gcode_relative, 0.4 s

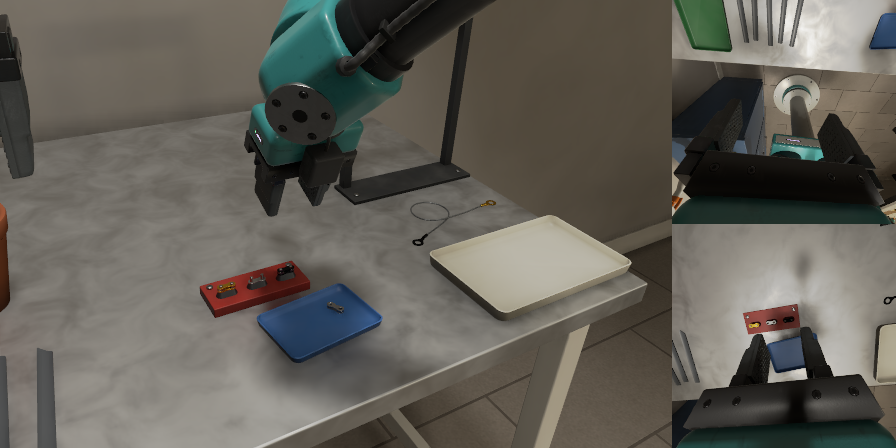R 749 -18 133, 37 5 -93, 12 -99 -1, 40. L 561 255 291, 0 0 -100, 0 -100 0, 94. Camera 226 173 423, 78 -37 -51, -40 -91 4

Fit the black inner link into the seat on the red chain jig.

M2
